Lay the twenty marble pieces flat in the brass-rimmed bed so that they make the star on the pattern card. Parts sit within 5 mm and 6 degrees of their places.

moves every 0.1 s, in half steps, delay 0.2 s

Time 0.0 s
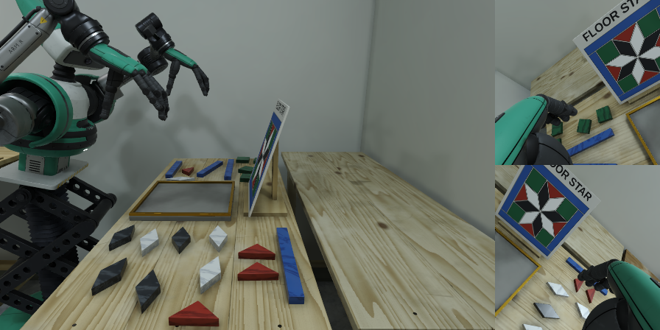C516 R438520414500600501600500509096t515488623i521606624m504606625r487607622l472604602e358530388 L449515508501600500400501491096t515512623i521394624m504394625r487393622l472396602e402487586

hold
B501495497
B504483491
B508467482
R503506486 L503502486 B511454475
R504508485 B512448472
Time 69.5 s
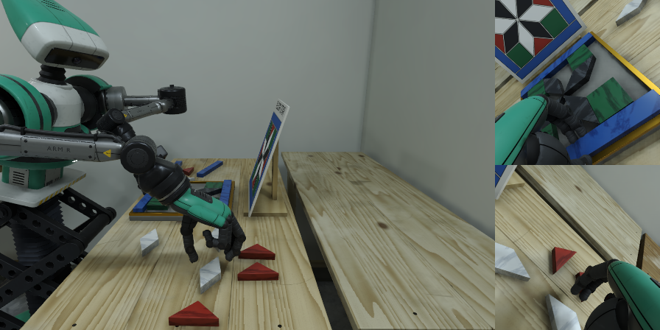C516 R481579377501600500598499517047t515516625i524578625m507578625r490540566l478540559e374520358 L427582464499600500400499502021t515470624i523435625m506435625r490457556l478458550e429523546

L500500502t500491497i500504499m500505498
Lt500497499i500501499m500502499
Lt500501500i500499500m500499500
Lt500501500i500499500m500499500
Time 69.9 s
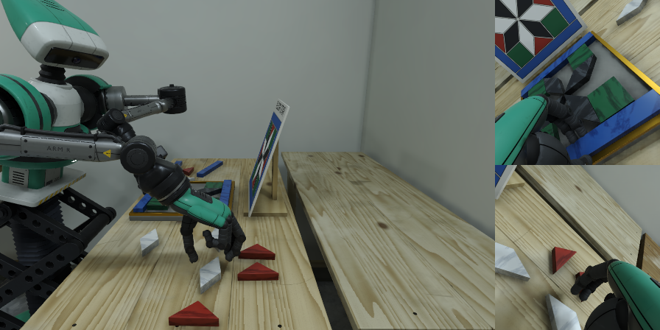C516 R481579377501600500598499517047t515516625i524578625m507578625r490540566l478540559e374519358 L427582464499600500400499502021t515470624i524435625m507435625r490457556l478458550e429523546

Lt500502500i500498500m500498500
Lt500503500i500498500m500498500
Lt500504500i500497500m500497500
Lt500504500i500498500m500498500r500501502l500501501
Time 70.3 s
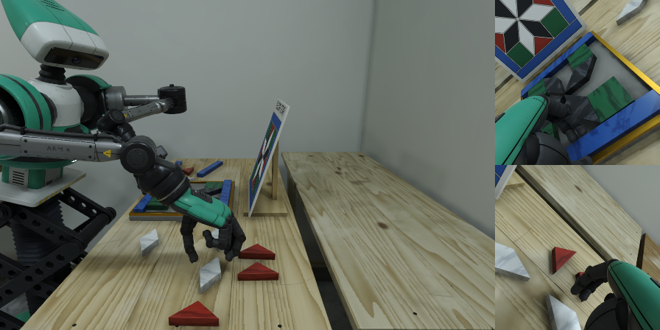C516 R481579377501600500598499517047t515516625i524578625m507578625r490540566l478540559e374519358 L427582464499600500400499502025t515472624i524432625m507432625r490457556l478458550e429523546

Lr500500504l501502505
Lr500501504l500502504
L500498500r500503505l500500504
L500490500r500503504l500501504
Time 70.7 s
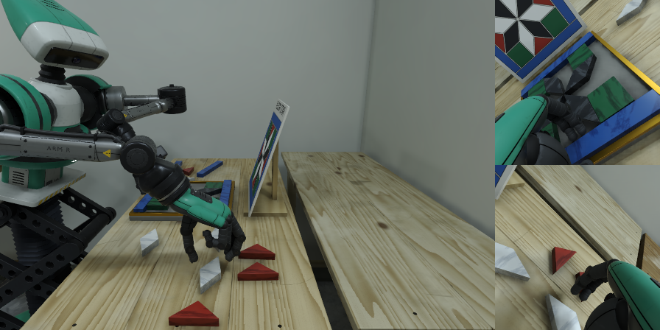C516 R481579377501600500598499517047t515516625i524578625m507578625r490540566l478540559e374519358 L427582464499600500400499502031t515476624i524430625m507430625r490457559l478460554e429523546

L500480500r500502503l501501504
L502474507500502500500r500500502
L506472516500504500500r500500502
L516472535500506500500l500500501
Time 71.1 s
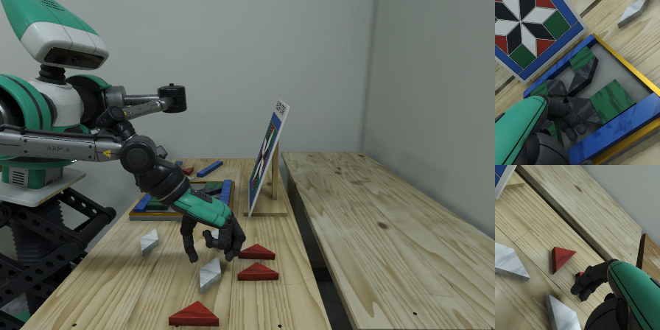C516 R481579377501600500598499517047t515516625i524578625m507578625r490540566l478540559e374519358 L427579464499600500400499502032t515476624i524430625m507430625r490461564l479461558e429522546

L523472555500508500500t500502500i500498500m500498500r500499501
L531476578500508500500r500499501e474484603
L538480592498510500500e457486617
L544484600498510500500e442494628
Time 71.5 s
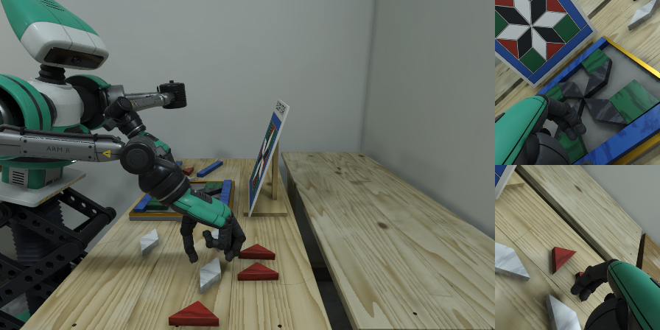C516 R481579377501600500598499517047t515516625i524578625m507578625r490540566l478540559e374519358 L431574473499600500400499507034t515477624i524429625m507429625r490460566l478461560e427520556

L545488605500512500500e428502626
L545492607500512500500e416508617
L545498607500510500500e408512607
L547500607500510500500e404512591
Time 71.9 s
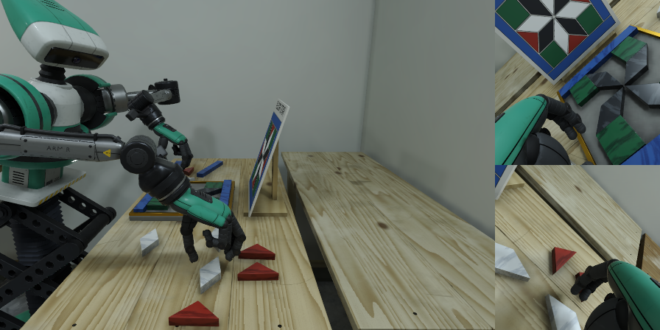C516 R481579377501600500598499517047t515516625i524578625m507578625r490540566l478540559e374519358 L440571494499600500401499515035t514478624i524428625m507428625r490460566l478461560e416518581

L547504607500510498500e404514576
L547506607500510498500e405514564
L547510607500512500500
L543512598500512500500
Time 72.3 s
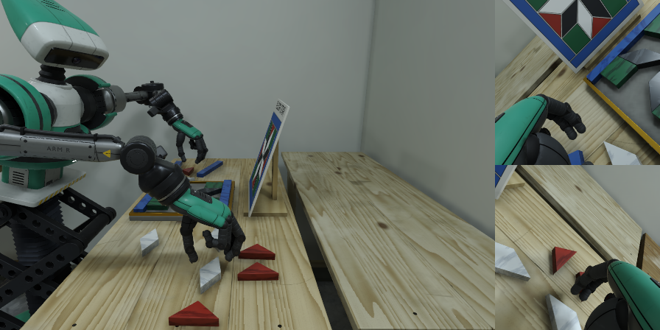C516 R481579377501600500598499517047t515516625i524578625m507578625r490540566l478540559e374520358 L450572516500600500402500522035t515478624i524428625m507428625r490460566l478461560e396521601

L537516588500510498500
L531516570500508498500
L523520555500506498500
L517520539500506500500
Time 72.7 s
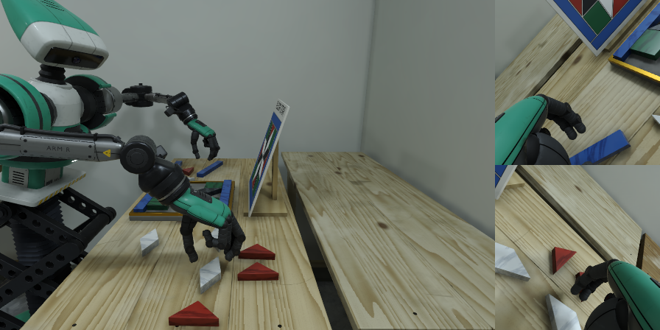C516 R481579377501600500598499517047t515516625i524578625m507578625r490540566l478540559e374519358 L458574536500600501404500529035t514478624i524428625m507428625r490460566l478461560e380524608

L510518525500504500500
L507514514
L503508505
L500504502
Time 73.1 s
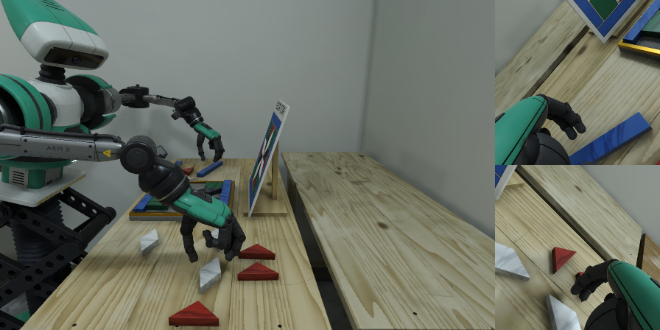C516 R481579377501600500598499517047t515516625i524578625m507578625r490540566l478540559e374519358 L461579544500600501406500533035t515478624i524428625m507428625r490460566l478461560e376525610

hold
hold
L500500500
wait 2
L500510498500502500500
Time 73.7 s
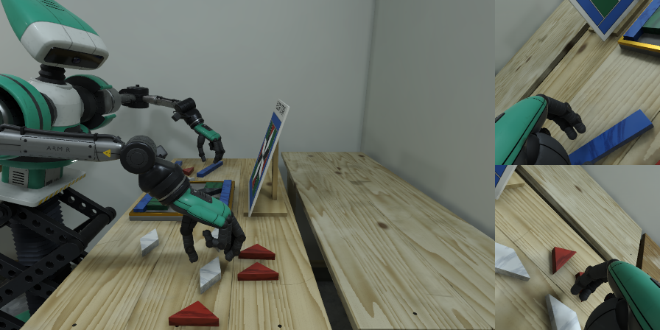C516 R481579377501600500598499517047t515516625i524578625m507578625r490540566l478540559e374519358 L462580544500600501406500533035t515478624i524428625m507428625r490460566l478461560e376525610

L502522499
L502528500
L500524502
L498518500
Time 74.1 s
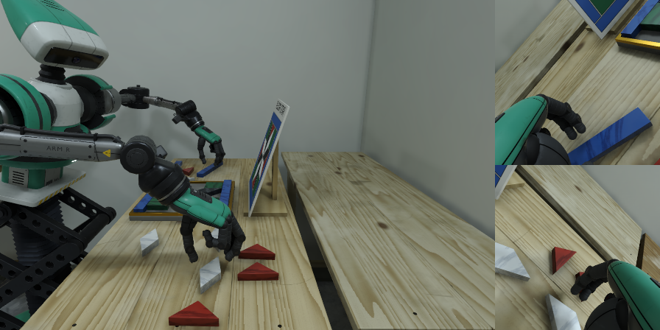C516 R481579377501600500598499517047t515516625i524578625m507578625r490540566l478540559e374519358 L462583544500600501406500534035t515478624i524428625m507428625r490460566l478461560e376526610

L500512500
L500506500
L500502500
hold
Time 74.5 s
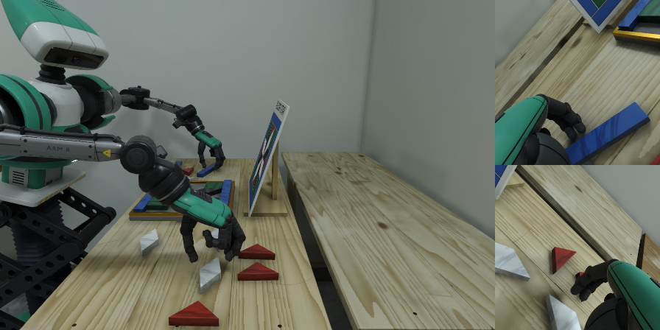C516 R481579377501600500598499517047t515516625i524578625m507578625r490540566l478540559e374519358 L462586544500600501406500534035t515478624i524428625m507428625r490460566l478461560e377526610

hold
Lt500495500i500505500m500506500
Lt500489500i500510500m500511500
Lt501497500i500501500m500501500
Lt501493498i499502499m499503498r500500498l501499498
Lt501489497i499504499m499505498r500500497
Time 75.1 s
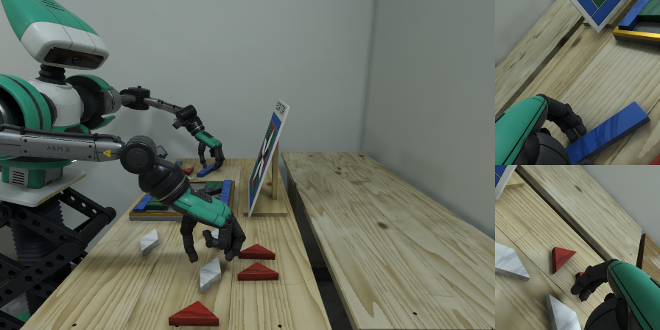C516 R481579377501600500598499517047t515516625i524578625m507578625r490540566l478540559e374519358 L462586544500600501406500534025t515473624i524433625m507434626r490460566l478461560e377527610

Lt501487497i499506499m500506498r500500497l501500497
Lm500506498r500500497l500500497
Lt501488497i500506499m500507498r500500497
L500496500r500500497l500500498
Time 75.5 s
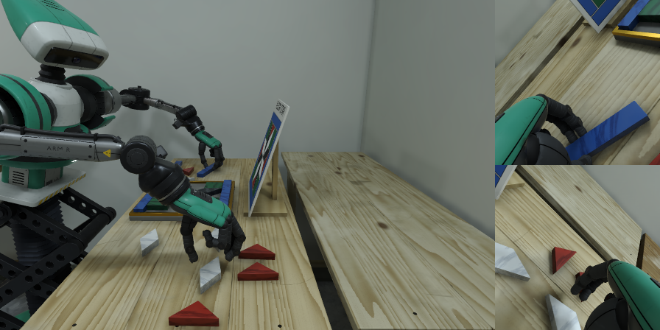C516 R481579377501600500598499517047t515516625i524578625m507578625r490540566l478540559e374519358 L462586544500600501406500534021t515470624i523434625m506434625r490460563l479460557e377527610

L500490500r500500497l501499498
L499482496500502500500i499506498l501499498
L499474489500506500500r500499497l500499498
L496470474500512500500
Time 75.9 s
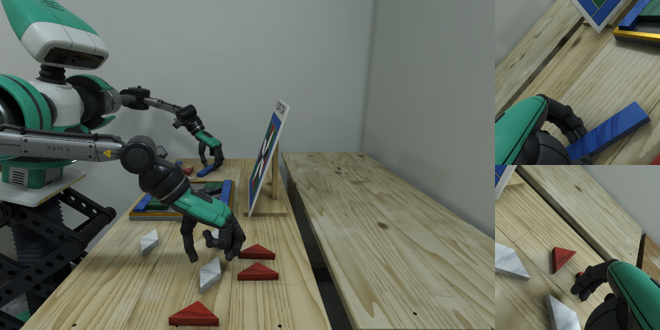C516 R481579377501600500598499517047t515516625i524578625m507578625r490540566l478540559e374519358 L462586544500600501406500534021t515470624i524435625m506435625r490460560l479460554e376526610

L496468453500520498500
L495468433500528498500r499499499l500499499e536488489
L493470414500532500500e550486482
L493474401500534500500e563488473
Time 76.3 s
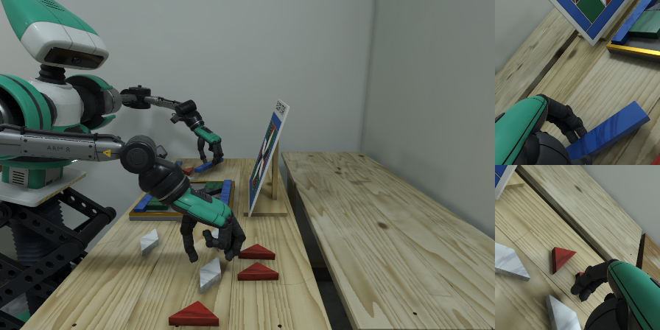C516 R481579377501600500598499517047t515516625i524578625m507578625r490540566l478540559e374519358 L462580539501600501409500541020t515470624i523435625m506435625r490459557l479459552e379526609

L491476392500534500500r500498499e569490466
L490480388499534498500e573490457
L488482385499534498500e576490447
L490486386500534500500e574492445
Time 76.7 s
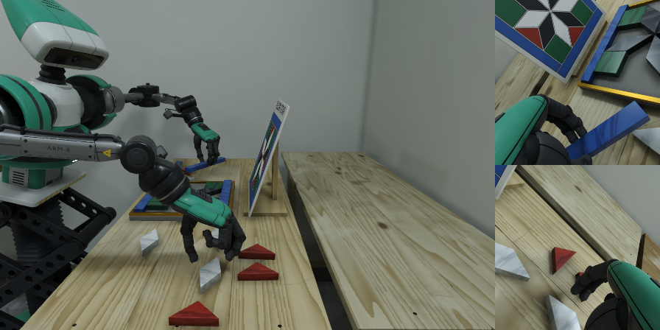C516 R481579377501600500598499517047t515516625i524578625m507578625r490540566l478540559e374520358 L460575519501600501421500562020t515470624i523435625m506435625r490458556l478458551e391523604

L490486386500534498500e572492436
L490488386499534498500e570494427
L488490385499534498500e566496422
L490492388500532498500e560498418
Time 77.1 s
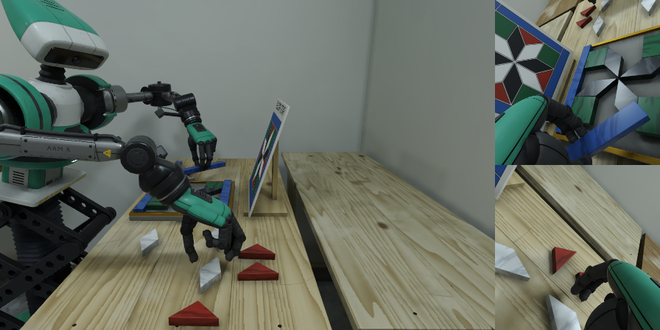C516 R481579377501600500598499517047t515516625i524578625m507578625r490540566l478540559e374519358 L458572495502600501439500579020t515470624i523435625m506435625r490457556l478458551e407521592

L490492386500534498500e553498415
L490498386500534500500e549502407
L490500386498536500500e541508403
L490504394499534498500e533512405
